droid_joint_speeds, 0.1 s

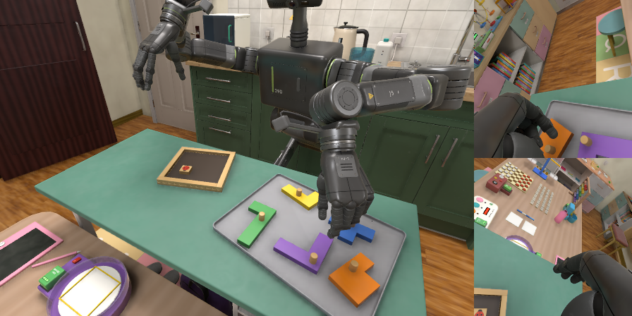R joints 115 24 -66 80 -113 100 -130, 604 -104 283, 0 0 -100, 100 0 0, 96, tips 15 -12 123, 21 106 124, 4 106 125, -13 107 122, -28 104 102. L joints 118 51 -104 83 65 -81 77, 636 389 105, 0 0 -100, -73 -69 1, 17, tips 15 -24 125, 15 -69 125, 6 -43 74, -10 -40 66, -21 -39 60. Torso joints 168. Camera 1000 467 460, -65 -54 -53, -63 77 0

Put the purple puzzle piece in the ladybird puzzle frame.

[0.00, 0.00, 0.00, 0.01, 0.00, 0.00, 0.00, 0.00, 0.000, 0.000, 0.000, 0.000, 0.000, 0.000, 0.000, 0.000, 0.000, 0.000, 0.000, 0.000, 0.000, 0.000, 0.000, -0.30, -0.26, -0.01, -0.38, -0.13, 0.07, 0.35, 0.83, 0.000, 0.000, 0.000, 0.000, 0.000, 0.000, 0.000, 0.000, 0.000, 0.000, 0.000, 0.000, 0.000, 0.000, 0.000, 0.001]
